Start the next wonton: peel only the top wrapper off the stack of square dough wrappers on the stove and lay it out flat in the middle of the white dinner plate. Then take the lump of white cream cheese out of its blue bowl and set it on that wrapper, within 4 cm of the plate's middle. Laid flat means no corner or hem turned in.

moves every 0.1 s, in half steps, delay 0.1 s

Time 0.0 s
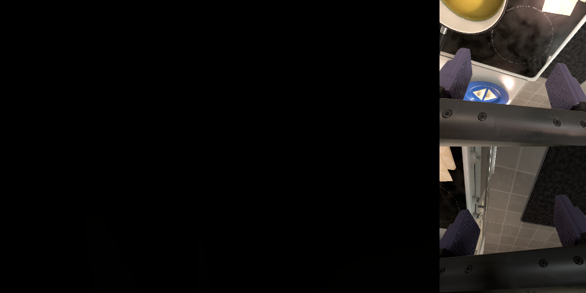C535 R579619376499600501596501472094e586591296 L480624398500600500589500454094e411574354

hold
B501500502
B505500507
B510500515
B515500524
B520500532
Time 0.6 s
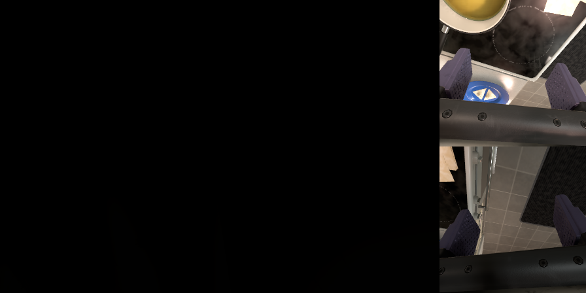C535 R577619378499600501597501474094e586591299 L478624399500600500590500456094e410574354

B525499539
B530498546
B535497553
B541495559
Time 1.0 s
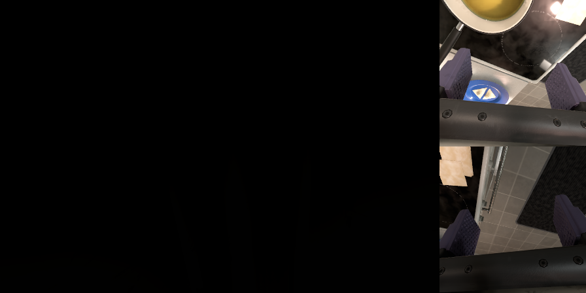C535 R568619393499600501599501485094e586591315 L468624403500600500594500466094e405574351

B546492565
B550489570
B553486574
B557482579
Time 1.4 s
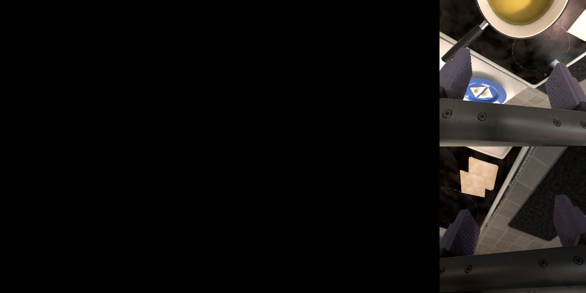C535 R551619420499600501600501505094e584591351 L451624408500600500599500486094e400574343

B560477582
B561472585
B562468587
B561464588
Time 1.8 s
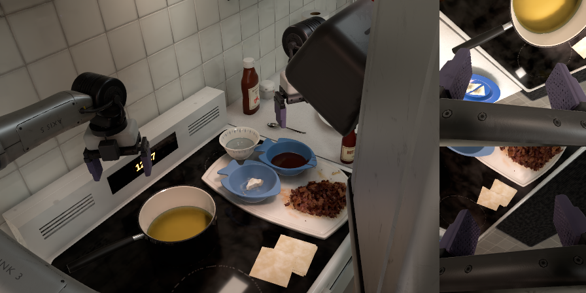C535 R532619443499600501596501529094e580591384 L436624408500600500600500510094e403574333

B559459588
B556456588
B552454587
B547451585
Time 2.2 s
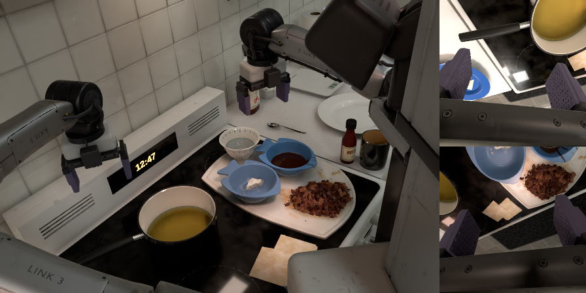C535 R511619460499600500585501552094e574591415 L428625402500600500594500535094e415574320

B542450583
B538451579
B533452576
B527454572
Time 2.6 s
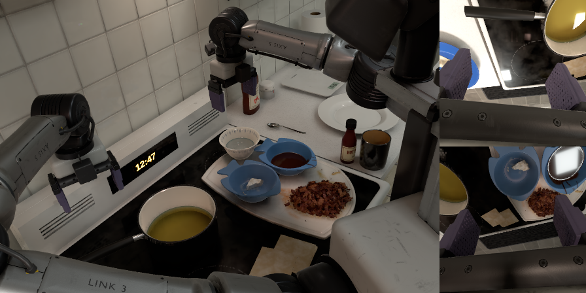C535 R495619466499600500571501570094e567591436 L427624390500600500583500556094e435574307

B522457566
B518461560
B514465554
B511469548
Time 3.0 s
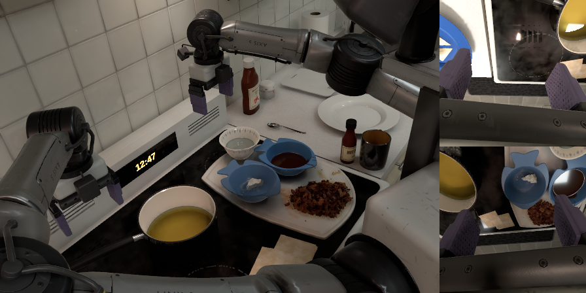C535 R485619465499600500558501581094e562591445 L431624379500600500573500569094e449574299

B508473541
B506479533
B504484525
B503489518
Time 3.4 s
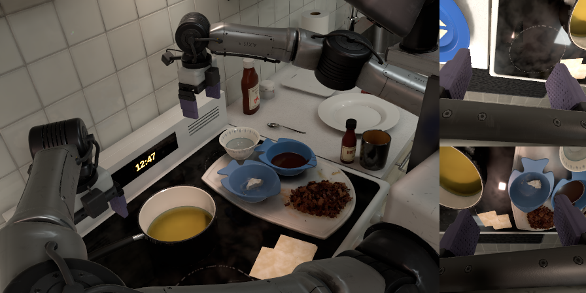C535 R478619461499600500547501588094e557591451 L436625369500600500563500577094e465574291

B501494510
hold
hold
hold
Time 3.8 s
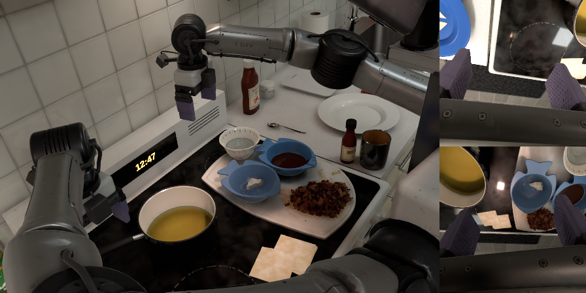C535 R477619459499600500545501589094e557591452 L437624366500600500561500579094e467574290

hold
hold
hold
hold
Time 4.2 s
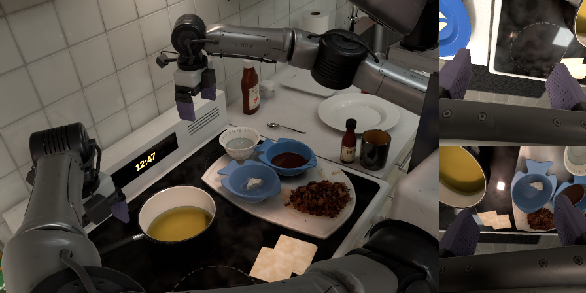C535 R477619459499600500545501589094e557591452 L437624366500600500561500579094e467574290

R506508485501494503500
R511520466501488506500
R520534446500482507500
R525542432500476510500
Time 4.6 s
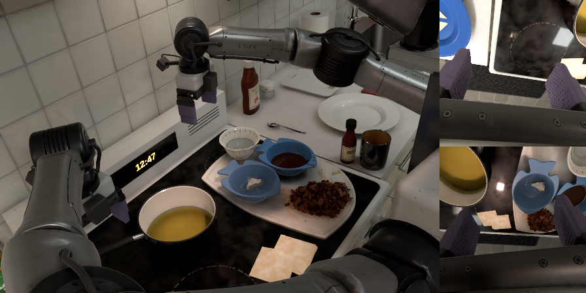C535 R478621455496600500540501592094e561592458 L437624366500600500561500579094e467574290

R528548420499472512500
R530550414499470512500
R530552409501470513500
R530552409501470513500
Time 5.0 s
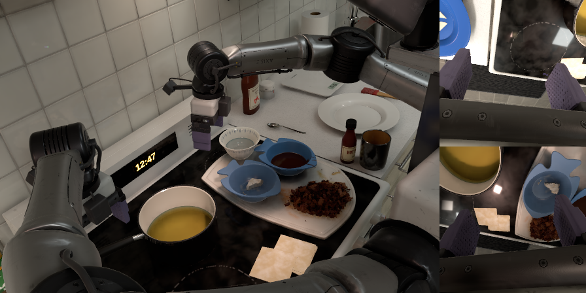C535 R484631439488599499521503598094e566596466 L437624366500600500561500579094e467574290

R531552412499470512500
R529552411499470512500
R530552409501470513500
R530552409501470513500
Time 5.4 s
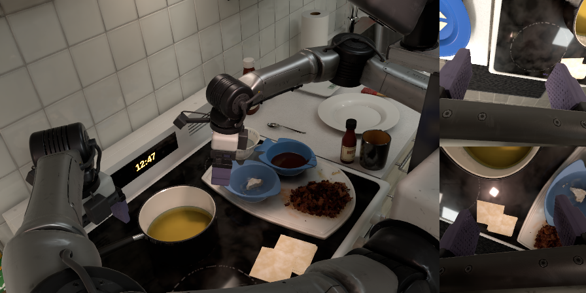C535 R490642420479598497500503600094e567601468 L437624366500600500561500579094e467574290

R532552410499470512500
R531550412499470512500
R529546418499472512500
R526542426500474510500
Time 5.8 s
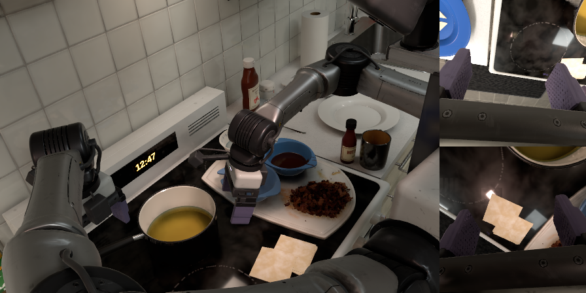C535 R497652402472596492478502597094e564606466 L437624366500600500561500579094e467574290

R520532443502480508500
R513522460501486506500
R506512480
hold
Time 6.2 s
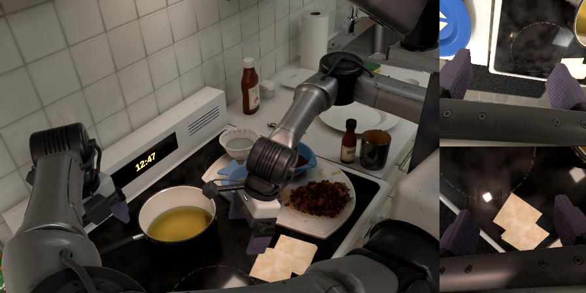C535 R500659391468594489465500594094e561609463 L437624366500600500561500579094e467574290

hold
hold
hold
R502518501500500500460
R502538501500500500460
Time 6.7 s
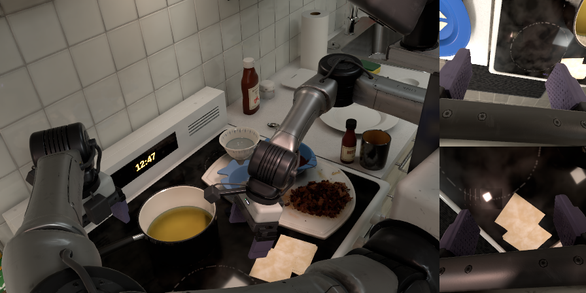C535 R500659391468594489465500594094e561609463 L437624366500600500561500579094e467574290

R504558501500500500460
R506566499
R506572499499500502460
R504572501499500502460
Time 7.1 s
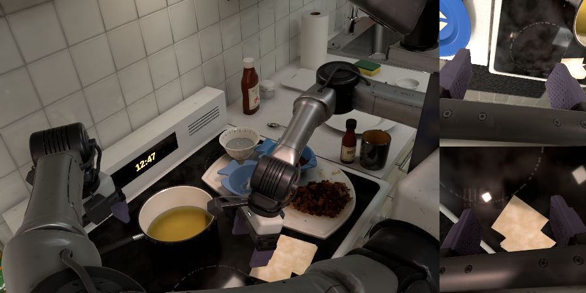C535 R501671391468594489465500594076e560618464 L437624366500600500561500579094e467574290

R503568502500500500468
R503558499
R501542498
R500526500e498510496
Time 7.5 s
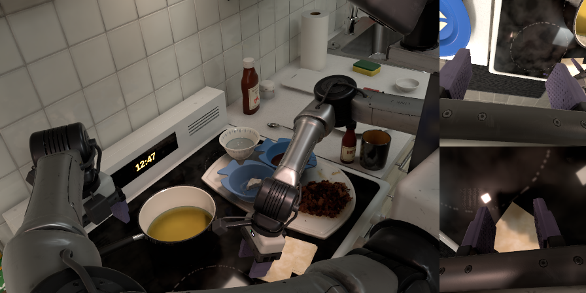C535 R502684391468594488465500594041e560626463 L437624366500600500561500579094e467574290

R500518500
R500514500
R500510500
hold
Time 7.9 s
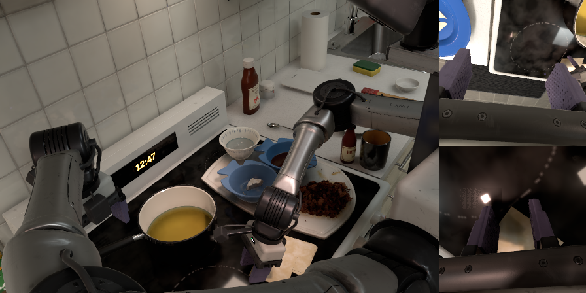C535 R502688391468594488465500594040e560627463 L437624366500600500561500579094e467574290

hold
R500504500500500500490
R500504500500500500490
R500504500500500500490
R500504500500500500490
R500504500500500500490
R500504500500500500490
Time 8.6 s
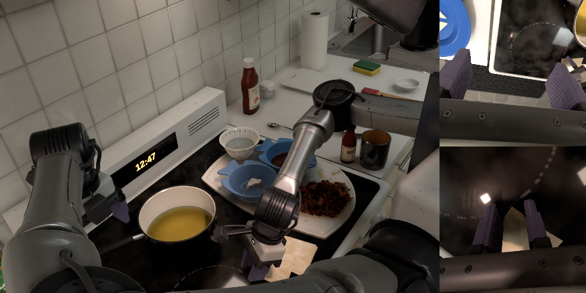C535 R502688391468594488465500594030e560626463 L437624366500600500561500579094e467574290

R500504500500500500490
R500504500500500500490
R501504498500500500490
R501504498500500500492
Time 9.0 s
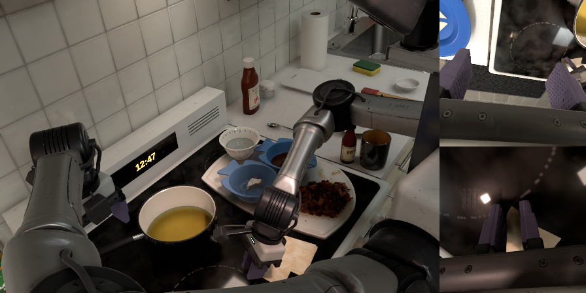C535 R502688391468594488465500594012e560626463 L437624366500600500561500579094e467574290

R501504498500500500495
hold
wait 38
R502496501
R502484501
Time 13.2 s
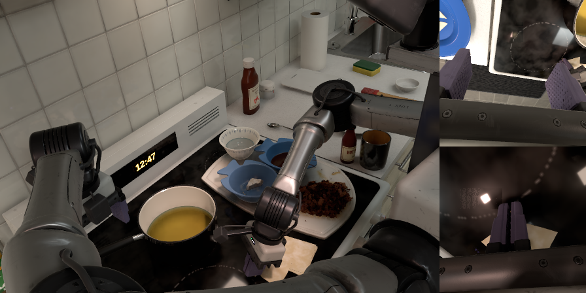C535 R502688391468594488465500594002e560626463 L437624366500600500561500579094e467574290

R500470500
R500460500
R503448502
R505432503
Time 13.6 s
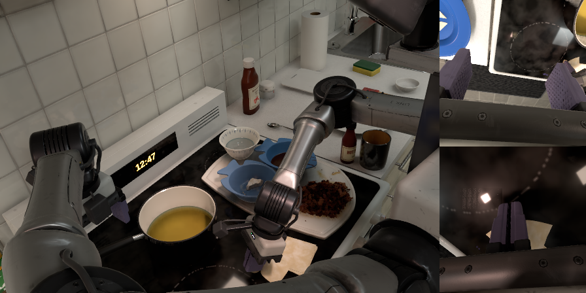C535 R502681391468594488465500594002e561622464 L437624366500600500561500579094e467574290

R509424504
R512422503
R514434505e512452511
R511452505
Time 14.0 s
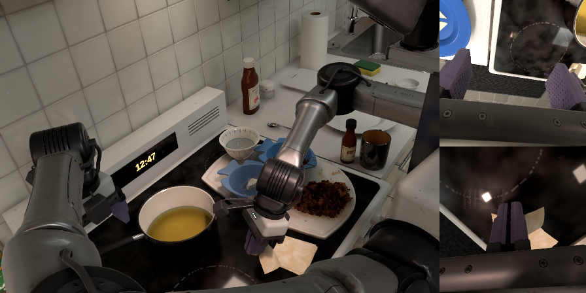C535 R504666391468594488465500594002e563612466 L437624366500600500561500579094e467574290

R508472503
R503488499
hold
hold
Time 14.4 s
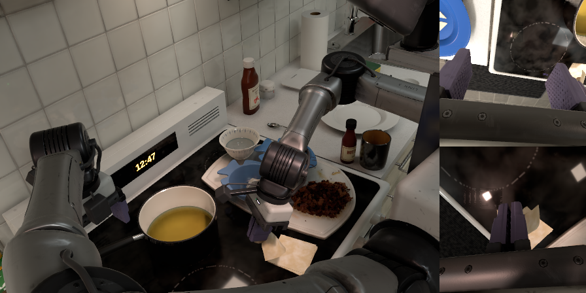C535 R505661392468594488465500594002e563610466 L437624366500600500561500579094e467574290

hold
hold
R500500500
hold
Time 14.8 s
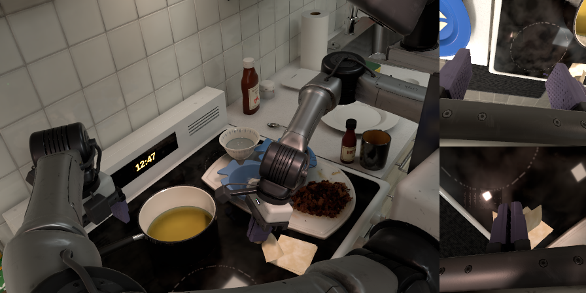C535 R505661392468594488465500594002e563610466 L437624366500600500561500579094e467574290

hold
hold
hold
hold
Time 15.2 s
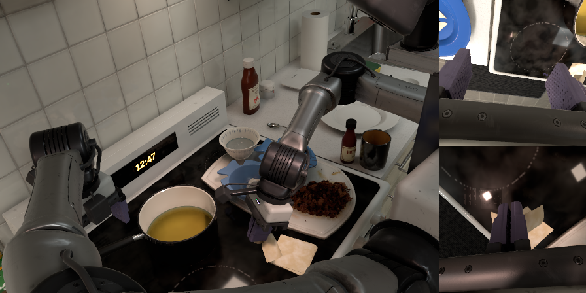C535 R505661392468594488465500594002e563610466 L437624366500600500561500579094e467574290

hold
hold
hold
hold
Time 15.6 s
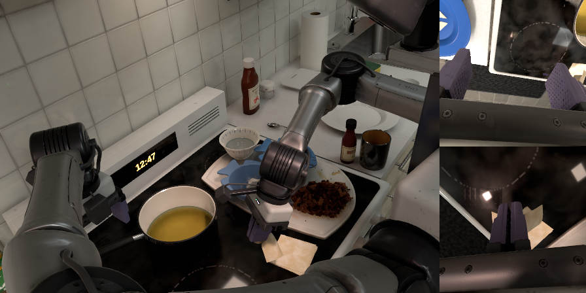C535 R505661392468594488465500594002e563610466 L437624366500600500561500579094e467574290

hold
hold
R508492517500506500500
R516480537500514500500
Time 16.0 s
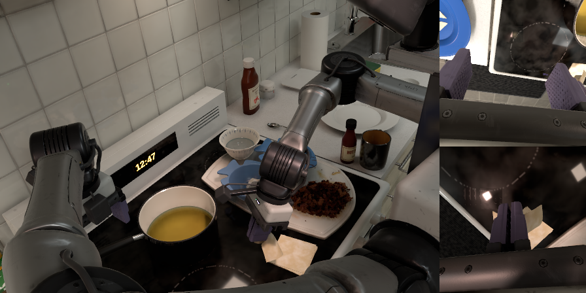C535 R505661392468594488466500594002e564609467 L437624366500600500561500579094e467574290

R527468560500522500500
R533460576500528500500
R540454588500532500500
R542452591498534499500
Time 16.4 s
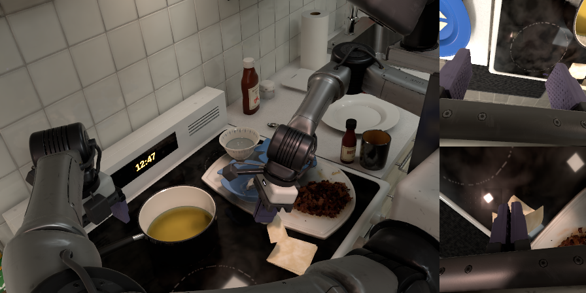C535 R511654405466594494482500598002e575604476 L437624366500600500561500579094e467574290

R543452593500536500500
R543452593500536500500e583466542
R545452594500536500500e584464536
R545452594501536498500
